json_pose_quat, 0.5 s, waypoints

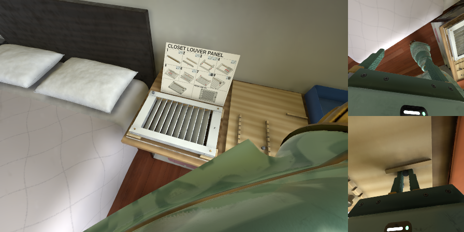R -31 -681 805, 0 0 -100, -71 -70 0, 16. L 391 413 1369, 0 0 -100, 0 -100 0, 110. Base. Head -28 56. Camera 88 -33 1516, 49 -26 -83, -47 -88 0
{"right": {"position": [-0.031, -0.681, 0.805], "rotation": [0.002, 0.923, -0.386, -0.002], "gripper": 0.016}, "left": {"position": [0.391, 0.413, 1.369], "rotation": [0.001, -1.000, 0.000, 0.001], "gripper": 0.110}, "base": [0.000, 0.000, 0.000], "head": [-0.488, 0.978]}

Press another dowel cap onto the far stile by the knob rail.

{"right": {"position": [-0.018, -0.676, 0.864], "gripper": 0.000}}
